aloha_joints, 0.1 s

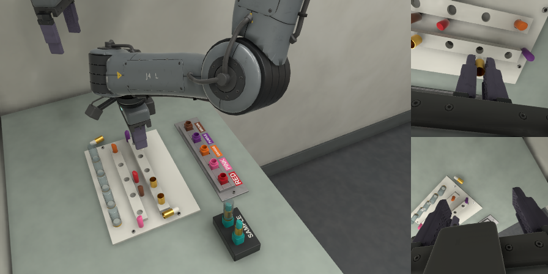R joints 28 -14 -26 69 2 -100 27, 534 22 265, 0 0 -100, 0 -100 0, 94. L joints 7 21 -34 83 -60 -65 -57, 345 161 74, 0 0 -100, 52 -85 0, 15. Torso joints 676. Base. Camera 108 760 668, 9 -72 -69, -99 -11 -1
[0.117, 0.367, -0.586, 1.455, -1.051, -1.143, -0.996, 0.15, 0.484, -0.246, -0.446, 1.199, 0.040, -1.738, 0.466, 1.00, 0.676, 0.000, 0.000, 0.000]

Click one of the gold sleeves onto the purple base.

[0.064, 0.363, -0.612, 1.528, -1.046, -1.185, -0.951, 0.00, 0.483, -0.246, -0.447, 1.200, 0.040, -1.738, 0.467, 1.00, 0.676, 0.000, 0.000, 0.000]
